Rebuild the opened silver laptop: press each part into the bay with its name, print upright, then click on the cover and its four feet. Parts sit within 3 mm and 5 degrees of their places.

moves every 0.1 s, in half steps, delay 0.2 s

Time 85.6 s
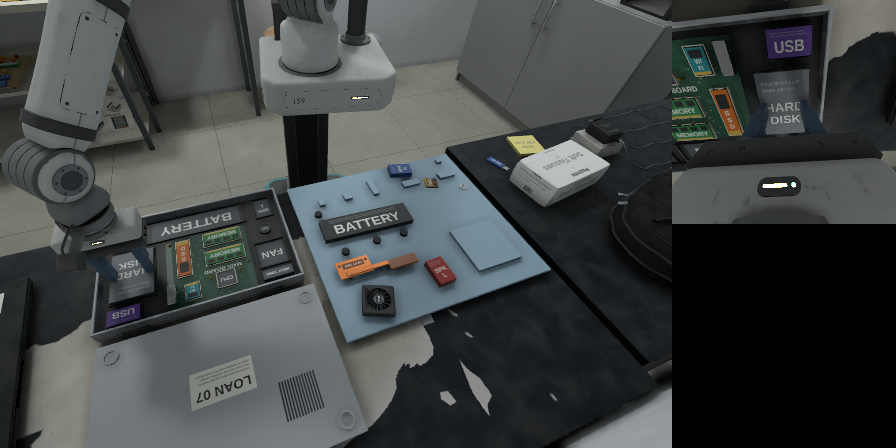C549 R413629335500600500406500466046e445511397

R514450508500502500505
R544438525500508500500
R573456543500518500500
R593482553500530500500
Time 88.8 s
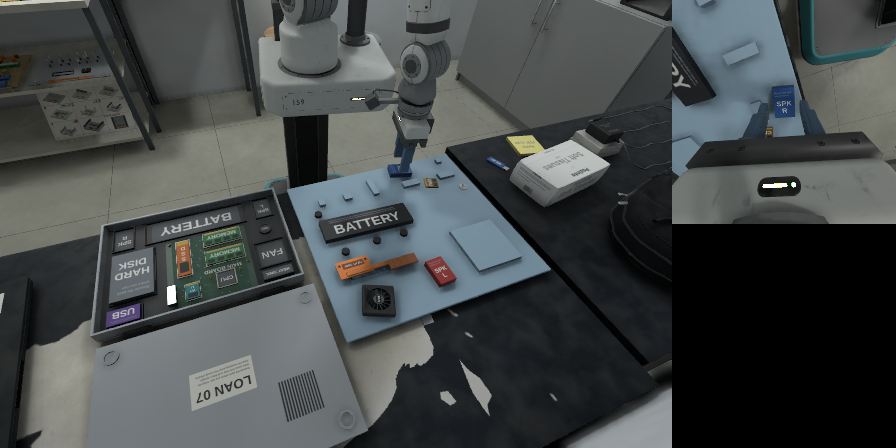C549 R541624408499600500491500600044e524477430

hold
R500508500
R500516500
R500520500
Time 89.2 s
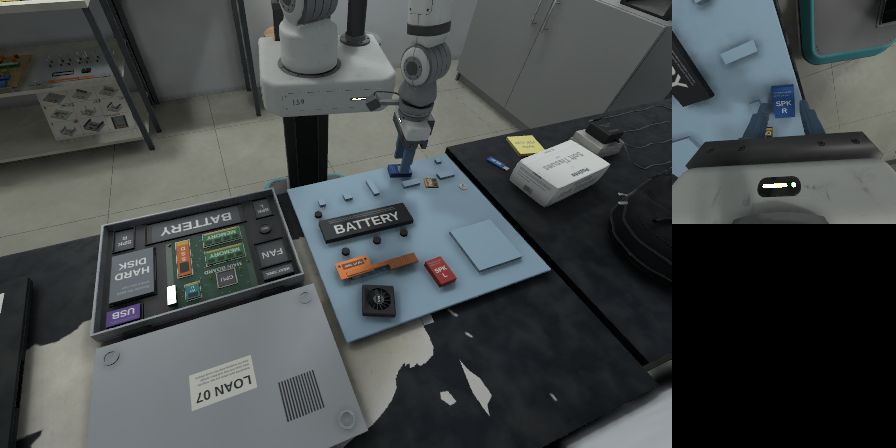C549 R541624409499600500491500600044e525477430

R500516500
R500512500
R500506500
R500502500
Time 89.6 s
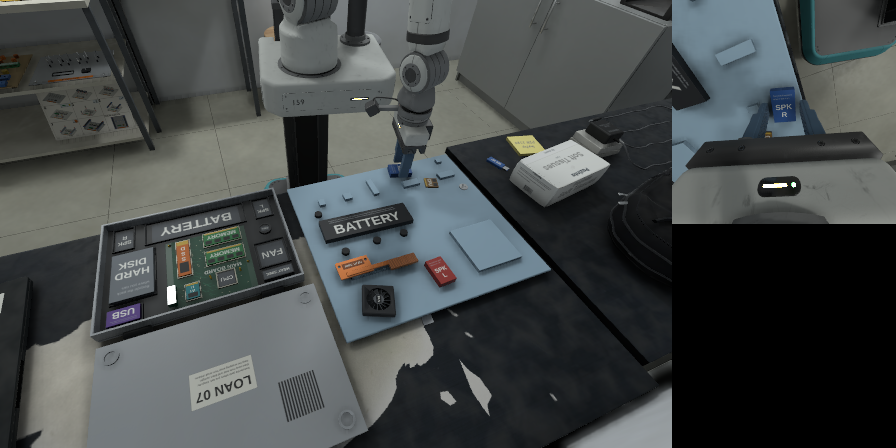C549 R541627409499600500491500600044e527480427

hold
R500500500500500500478
hold
hold
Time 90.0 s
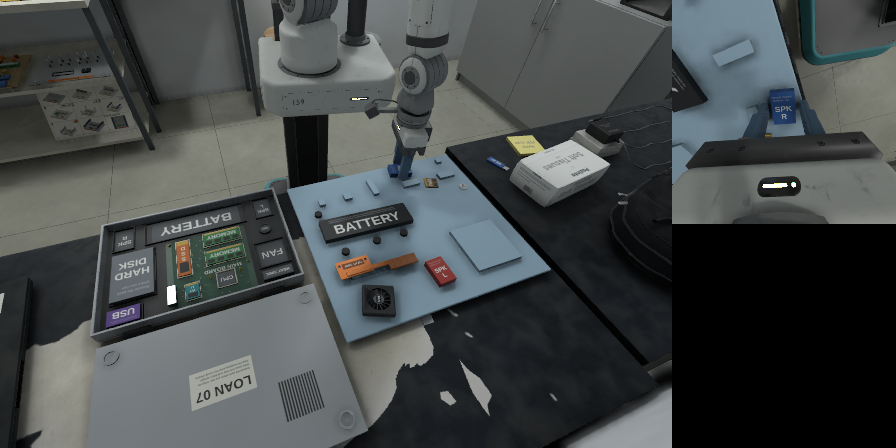C549 R541628409499600500491500600044e527480427

hold
hold
hold
hold
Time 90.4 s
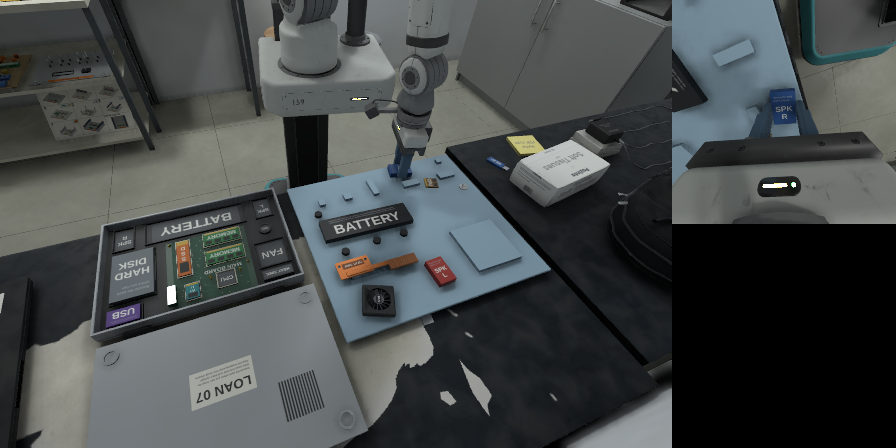C549 R541628409499600500491500600033e527480427

hold
R500484500
R496468499
R478454491500498500500
R453454484500494500500
R425466471500484500500
R407482464500474500500
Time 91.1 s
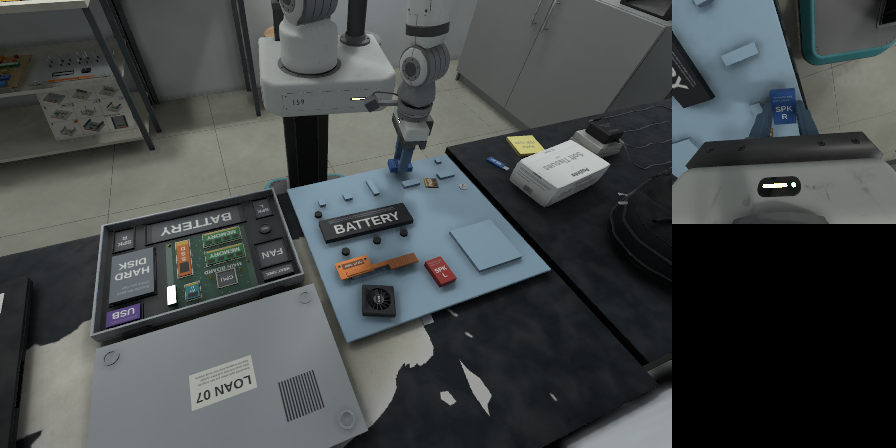C549 R538622407500600500490500600033e520474431

R395494460500464500500
R393498461499458502500
R393500461499456502500
R394500459499456502500
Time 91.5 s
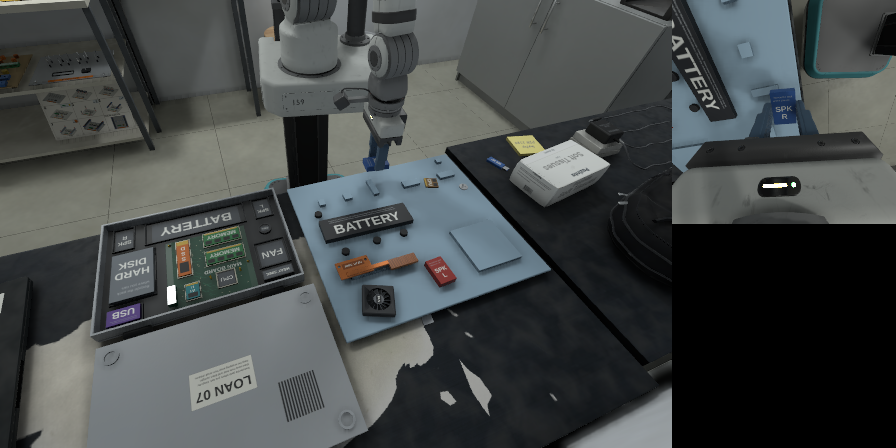C549 R520618400501600500471500596033e506472427

R394500459499456502500
R394500459499456502500
R394500459499456502500
R394502459500454500500
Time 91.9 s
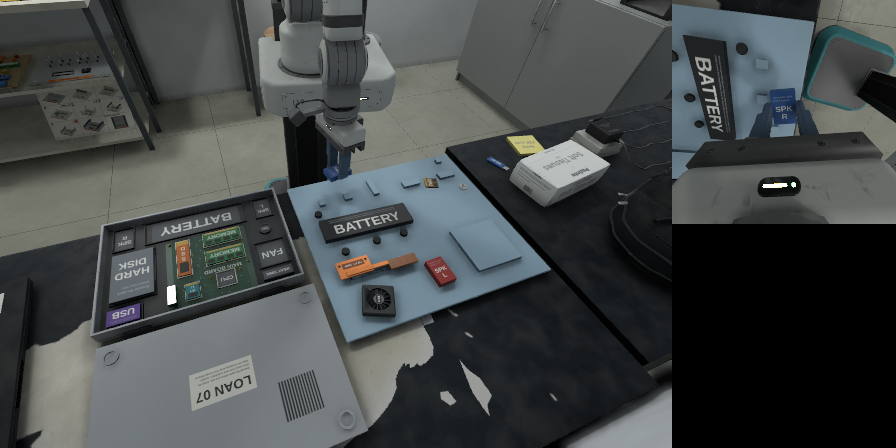C549 R496618392500600500440501580033e492472423

R394500459499454502500
R393500461499456502500
R393500461499456502500
R394502459501456503500
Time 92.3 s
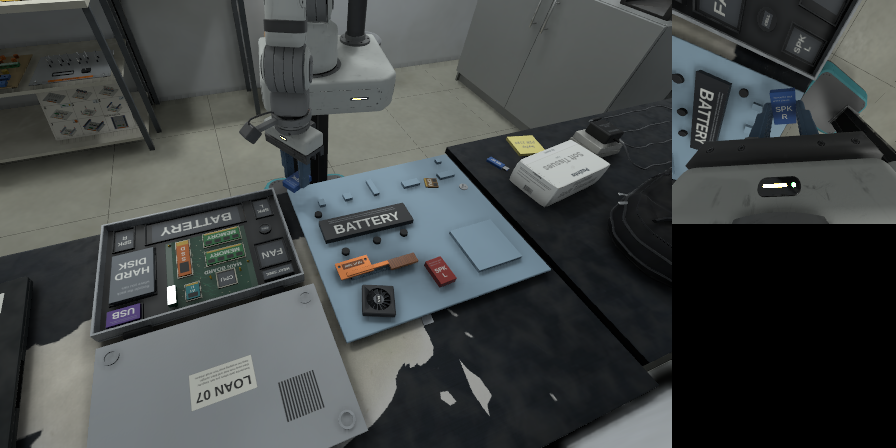C549 R477618385501600500420501561033e479474420

R394502459501456503500
R394500459499456502500
R394500459500456500500
R394500459500456500500
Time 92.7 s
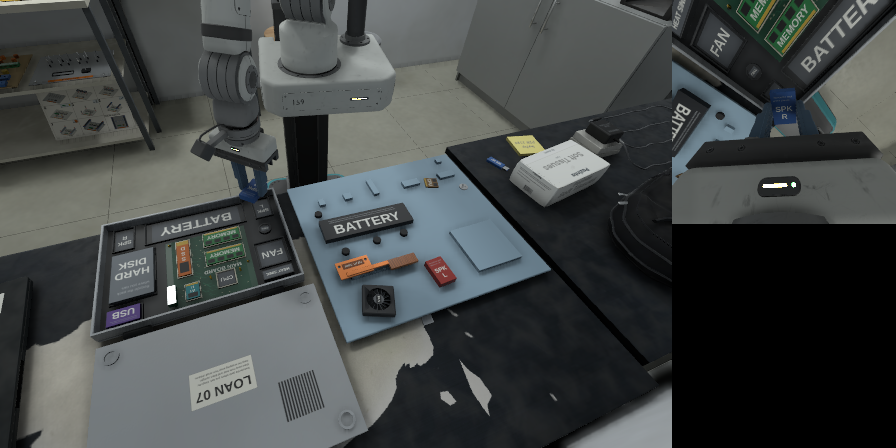C549 R453618376501600500405501530033e467478417

R395500460499456502500
R395500460499456502500
R395500460499456502500
R395502460499456502500
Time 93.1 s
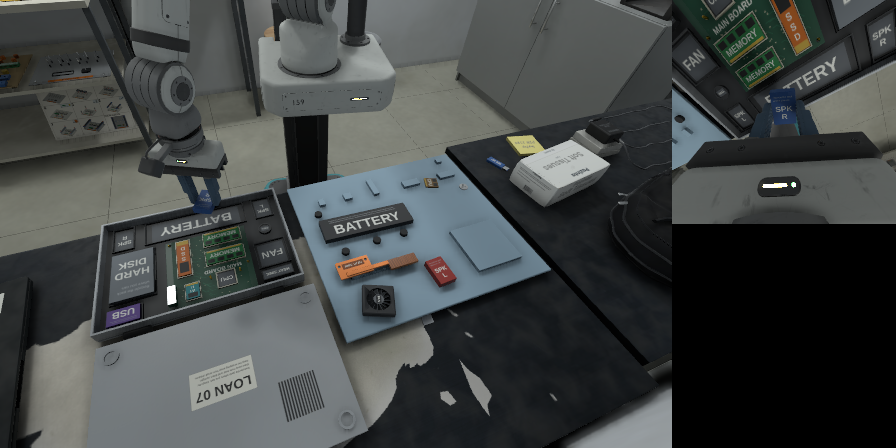C549 R432618367501600500400501499033e456484415

R395502460499460502500
R401506462500466500500
R414514467500478500500
R433520474499488502500
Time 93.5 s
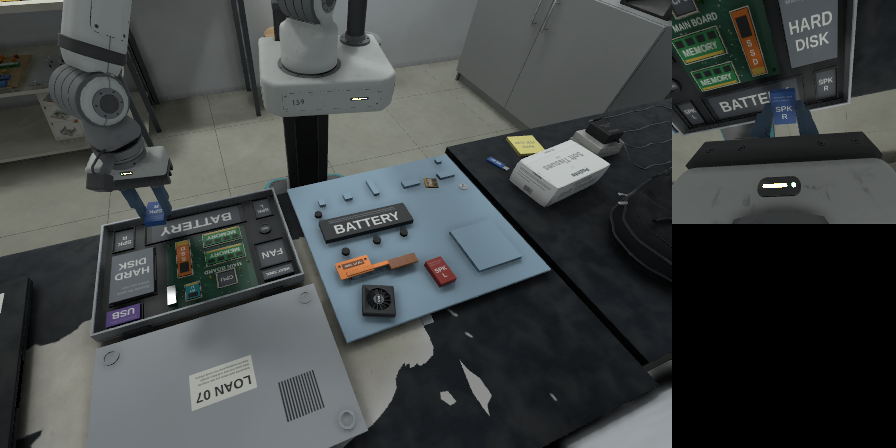C549 R413618360501600500403501474033e445492412

R458520486499496502500
R479518492
R493512497
hold
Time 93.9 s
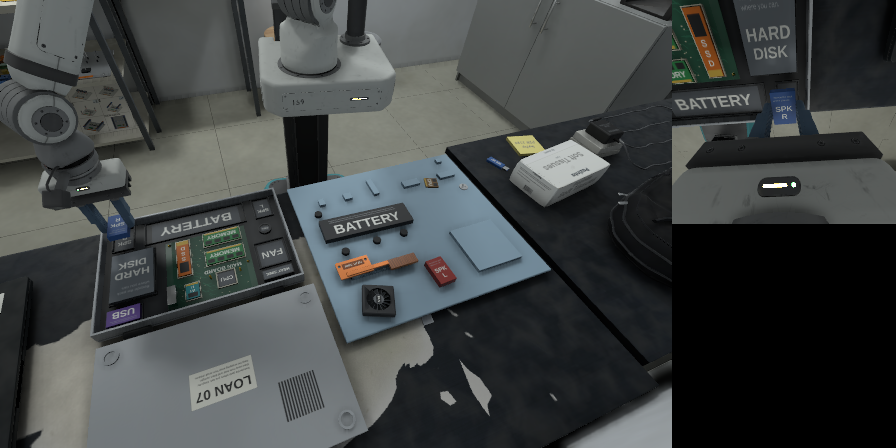C549 R401622356501600500406501466033e439499409

hold
hold
hold
R502512501
R502522501
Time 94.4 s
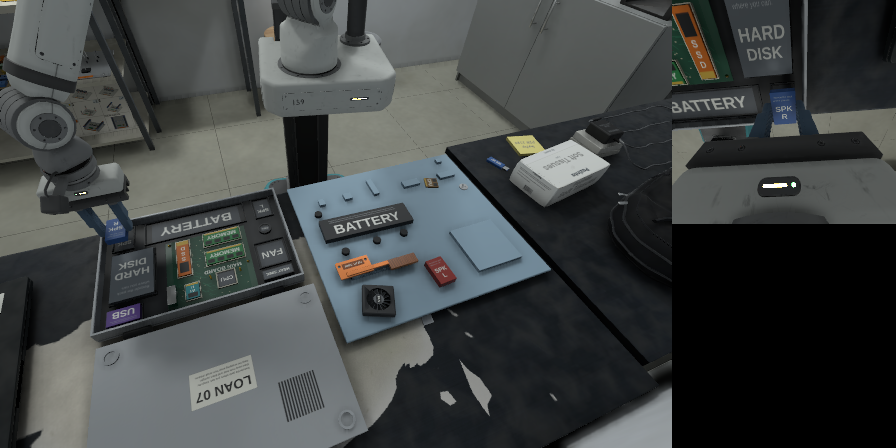C549 R401623355500600500406500467033e439500409

R500526500
R498520499
R500514500
R500512500
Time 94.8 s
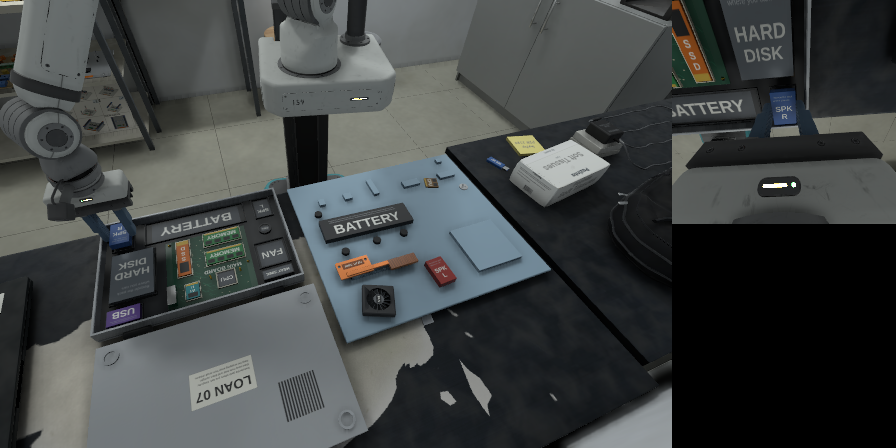C549 R401628355500600500406500467033e438502407

R500512500
R500514500
R500518500
R500522500
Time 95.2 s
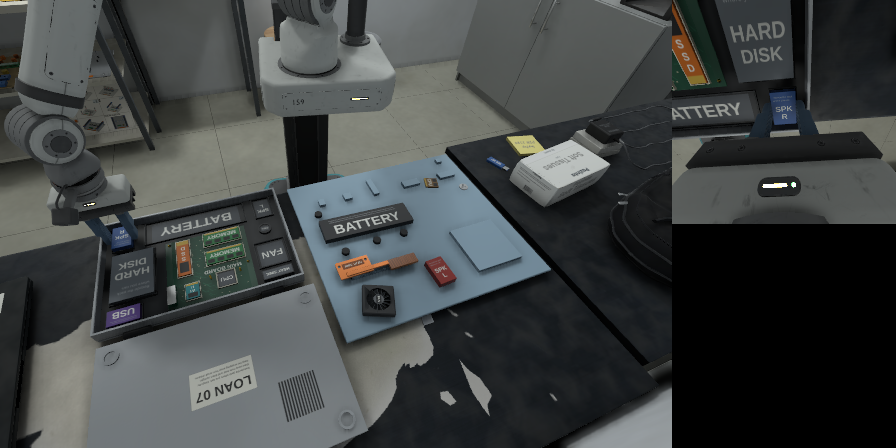C549 R401629355500600500406500467033e437504407

hold
hold
R500514500
R502504501
R501502503
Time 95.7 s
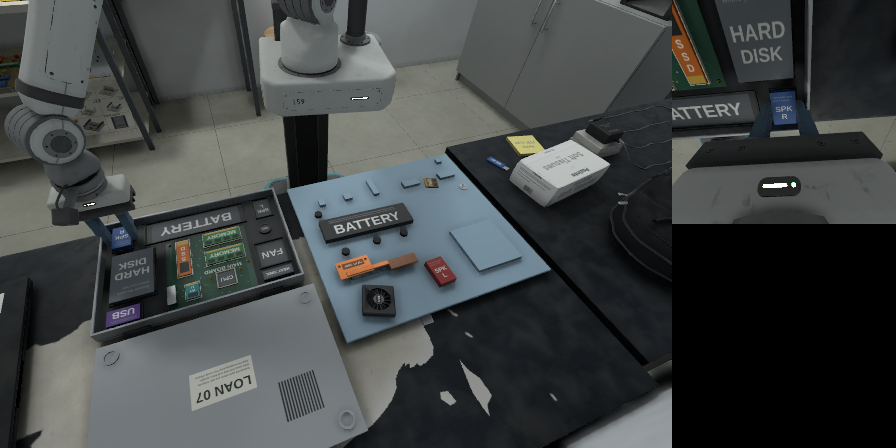C549 R401629355500600500406500467033e437504407

R499500502500500500510
R500498500500500500506
R500498500
hold
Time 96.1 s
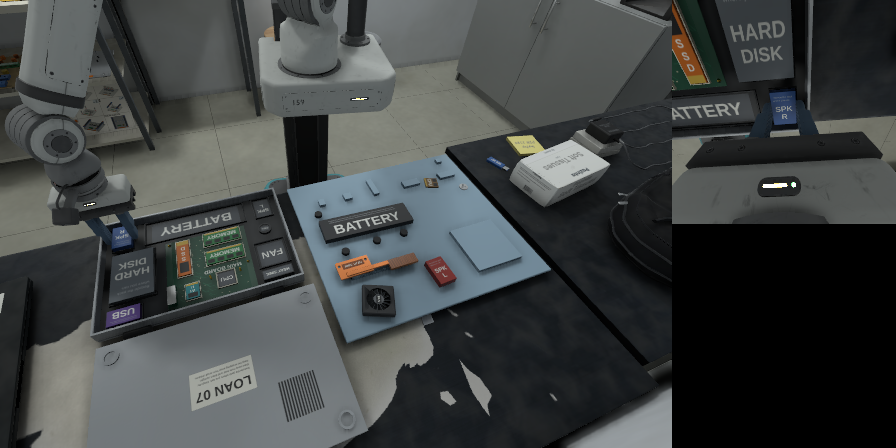C549 R401629355500600500406500467033e437503407

hold
R500484500
R504468500500500500505
R525454497
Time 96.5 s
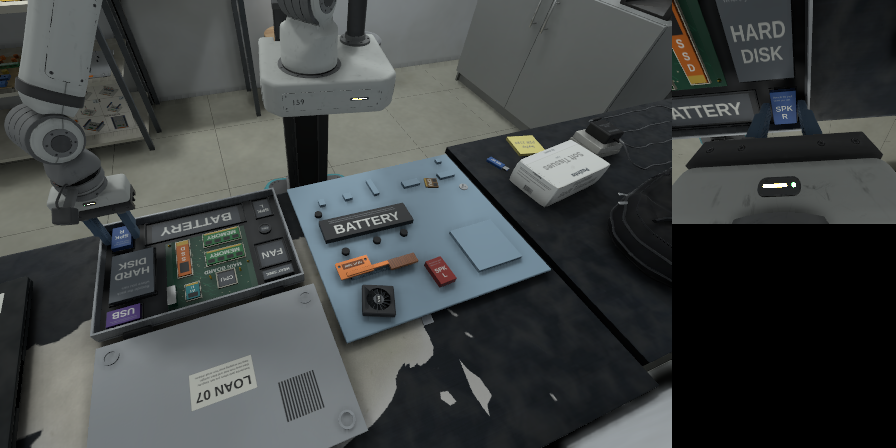C549 R401627355500600500406500467039e438503407

R552452494
R581462490
R601480489
R612494487
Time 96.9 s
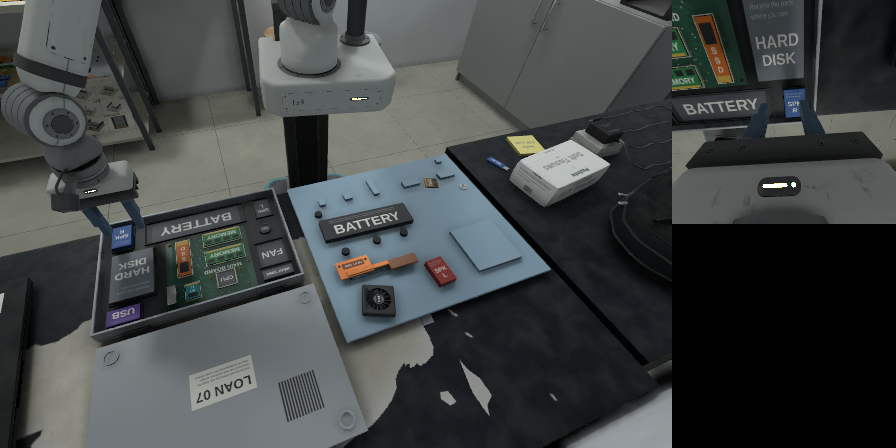C549 R413619354500600500406500467044e444495409

R612498487501498498500
R612498487
R611500489500498500500
R612500487
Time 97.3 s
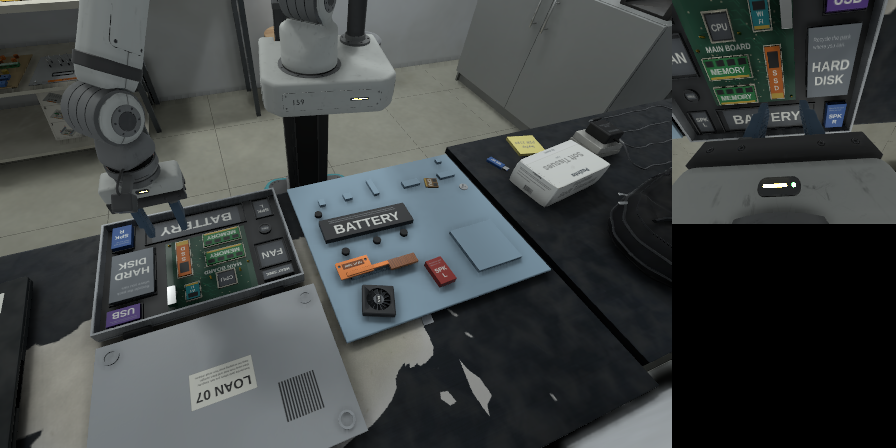C549 R435619352500600500406500466044e457490407

R612500487
R612500487501498498500
R612500487
R612500487
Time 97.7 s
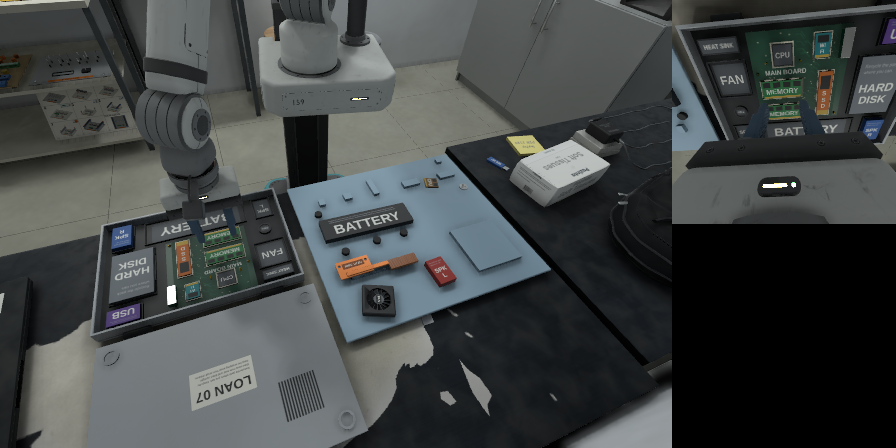C549 R458619349500600500406500465044e469488405

R612500487
R611500489
R611500489498498499500
R612500487
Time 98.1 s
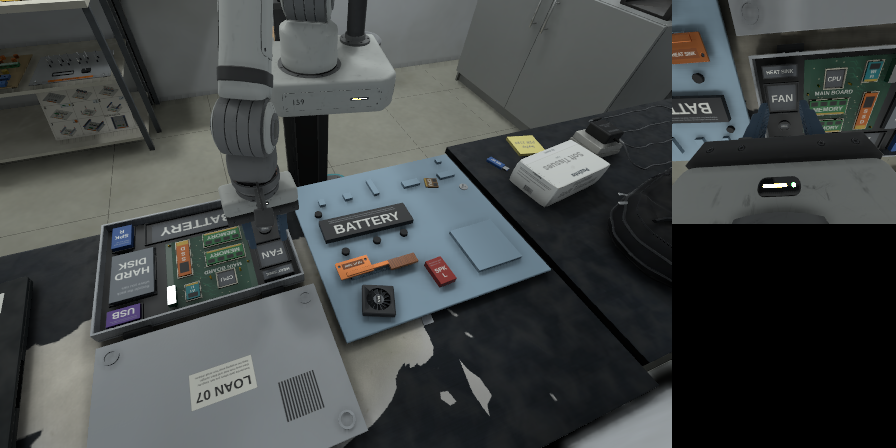C549 R481619346500600500406500465044e482488404

R612500487
R610500487501498498500
R610498487
R612498487
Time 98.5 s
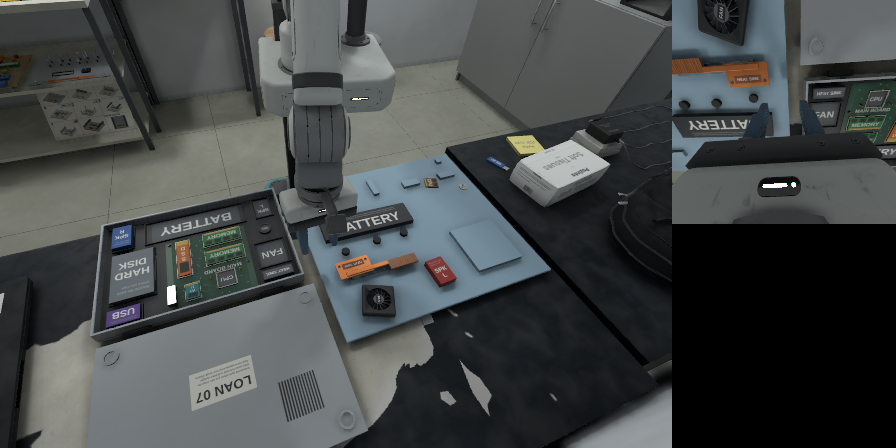C549 R501619344500600500407500463044e494489403

R612500487
R612500487500498500500
R612500487
R609502488
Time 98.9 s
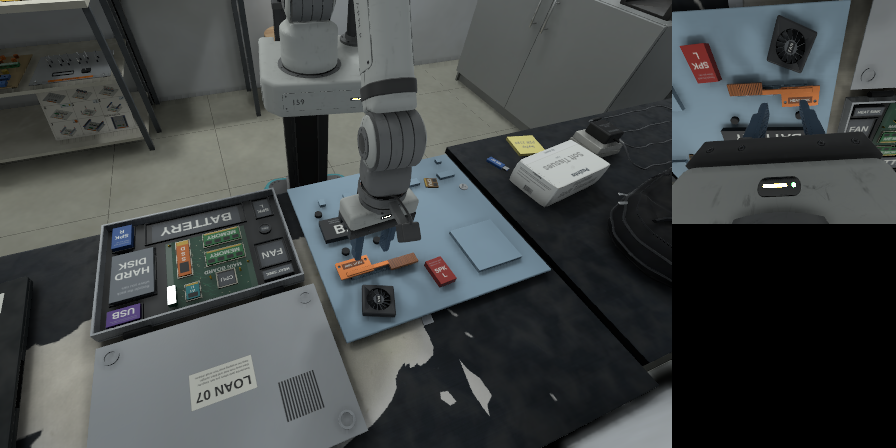C549 R523619341500600500407500463044e507493402

R605506489
R592512490
R574518492
R545520494
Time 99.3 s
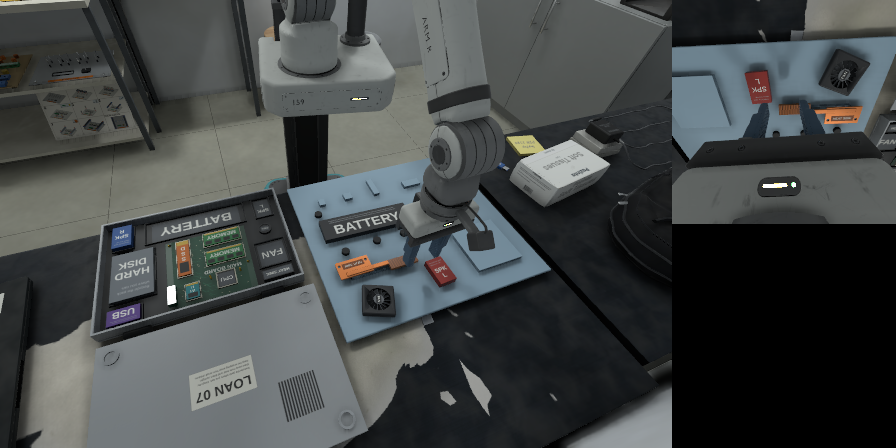C549 R545620339500600500407500462044e518499401

R520520497
R506512500
hold
hold
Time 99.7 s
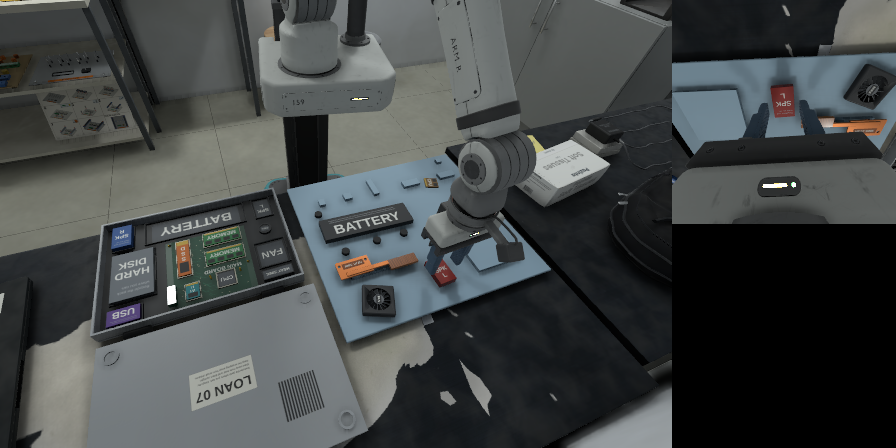C549 R551624338500600500407500462044e522503400

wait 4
R498498499
hold
hold
R500500500
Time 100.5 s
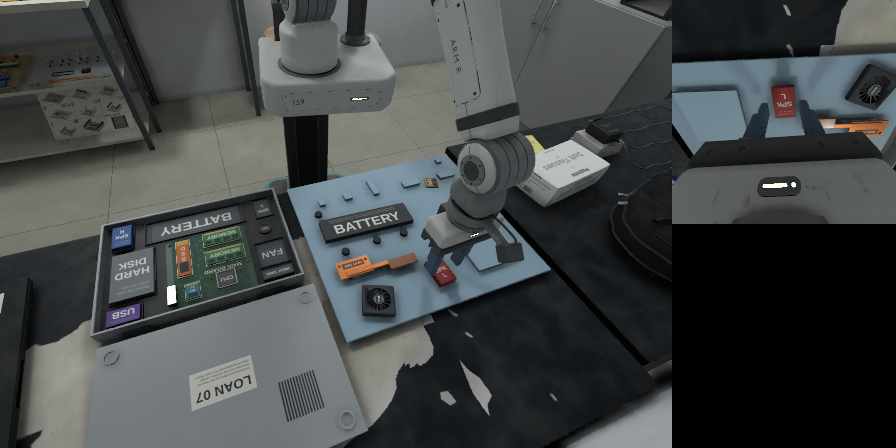C549 R551624338500600500407500462044e522503400

hold
R500504500
R500512500
R500518500
R500518500
R499514502
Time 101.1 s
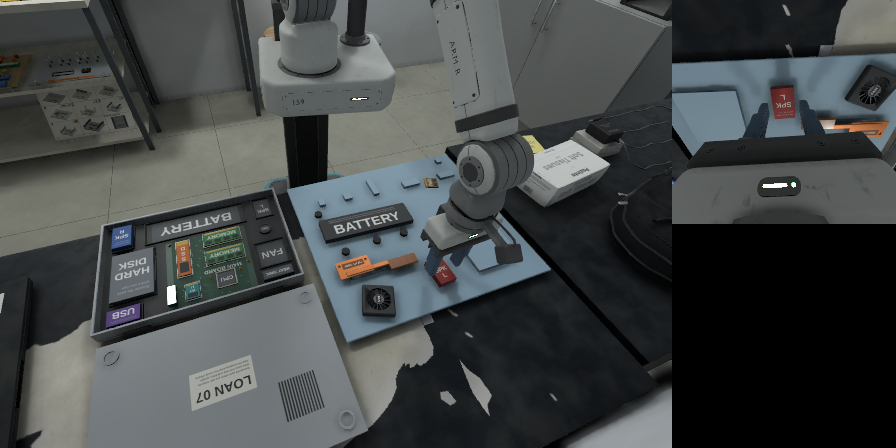C549 R551625338500600500407500462044e522504399

R499510502
hold
hold
R500500500500500500478
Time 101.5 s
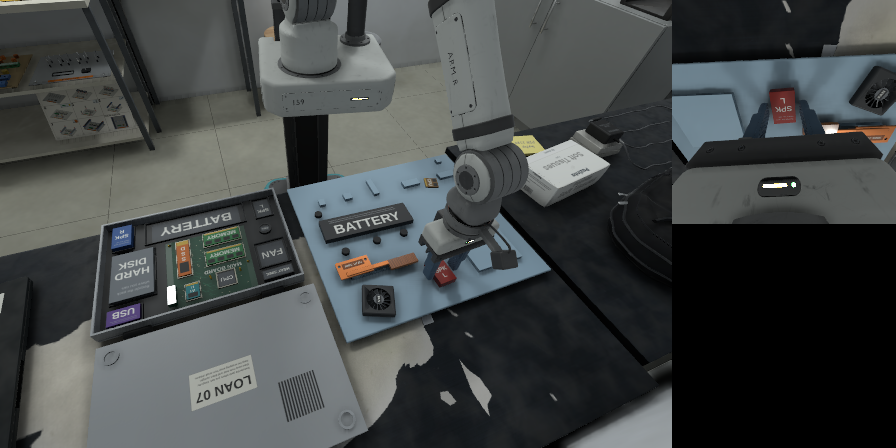C549 R551628338500600500407500462044e523505399

hold
hold
hold
hold
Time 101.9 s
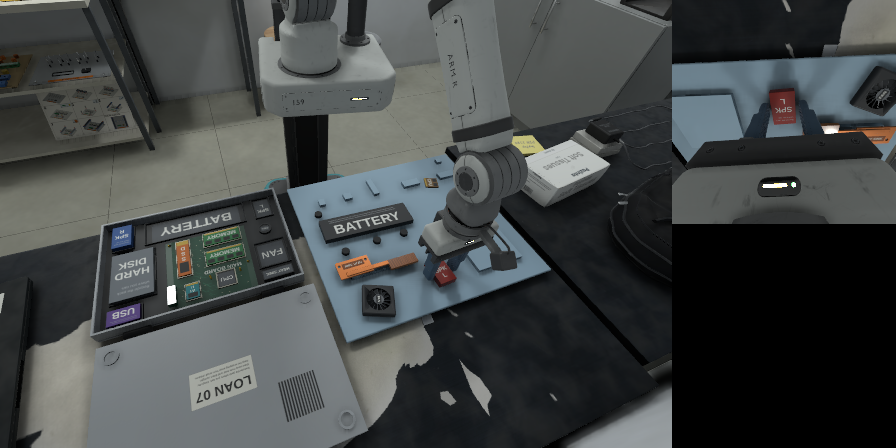C549 R551628338500600500407500462034e523506398

hold
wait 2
R500482500
R497466501
R481454510500508500500
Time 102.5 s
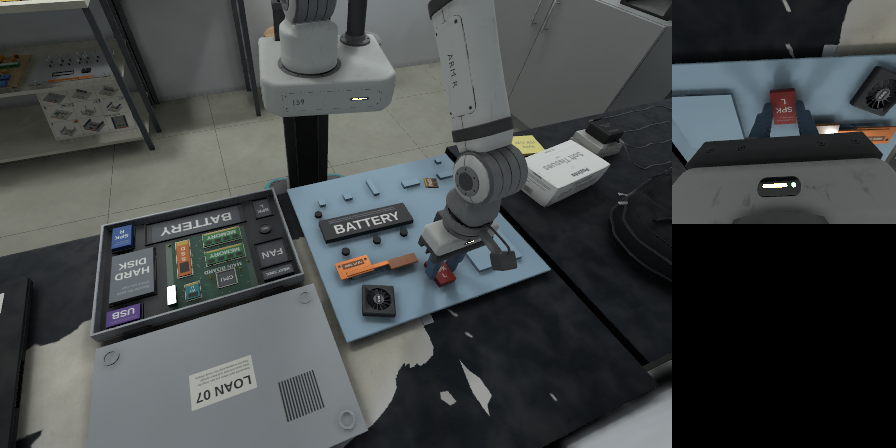C549 R551627338500600500407500462033e522505399

R460456521500522500500
R440466528500546500500
R428480532500568500500
R425494533500580500500
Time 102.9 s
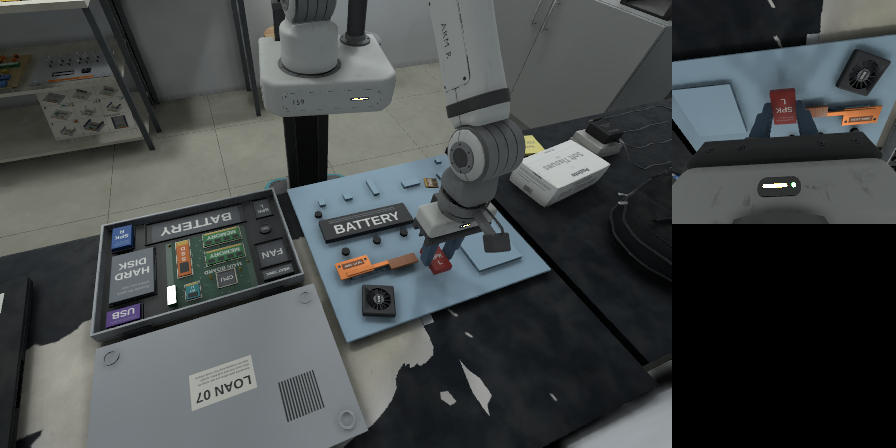C549 R544619341500600500403500477033e518496403

R425498533502584501500
R427498534502584501500
R427500534500586500500
R427500534500586500500
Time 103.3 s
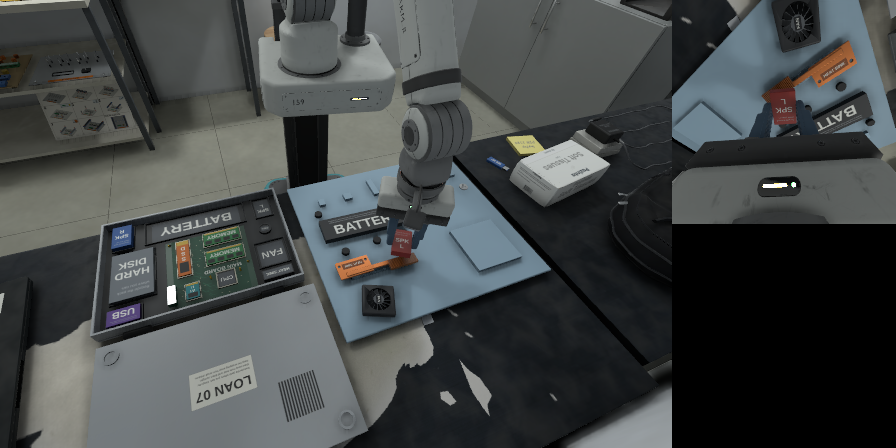C549 R527618349500600500409500541033e510490406

R427500534500586500500
R427498534500584500500
R427498534500584500500
R427498534502584501500
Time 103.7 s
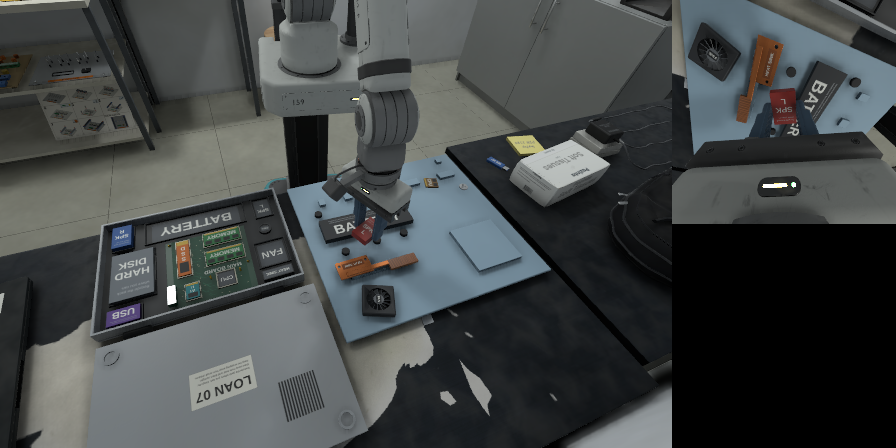C549 R512618356500600500448500586033e502485409

R428500532502586501500
R428500532501586503500
R427500534499584502500
R429498535500584500500
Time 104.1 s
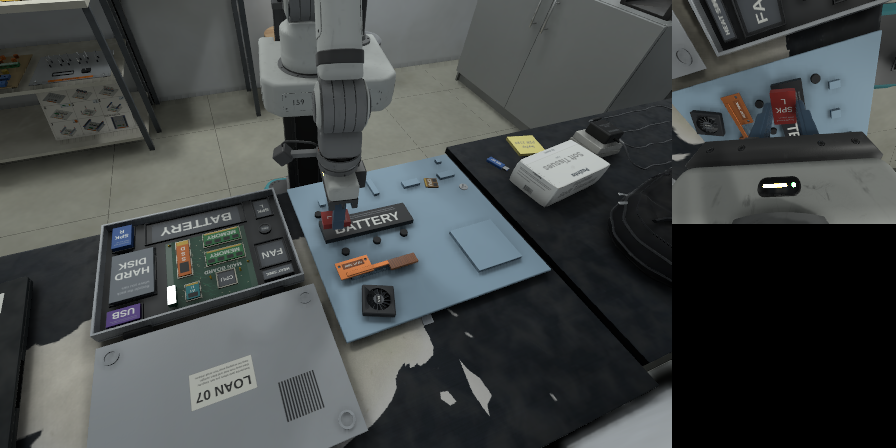C549 R499618362500600500499500600033e494481411

R429500535500586500500
R428500532500586500500
R428500532499584502500
R425502533502584501500
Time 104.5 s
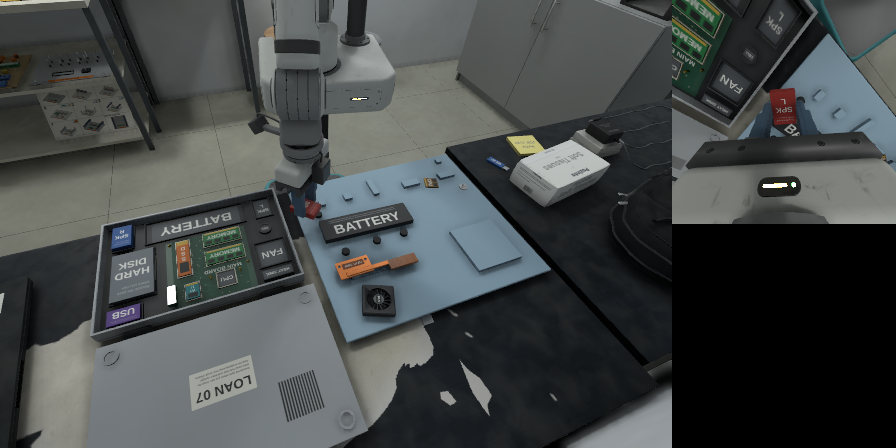C549 R483618370501600500562500579033e485479414

R424506535502580501500
R430512533500564500500
R437518529499542502500
R458522520499522502500
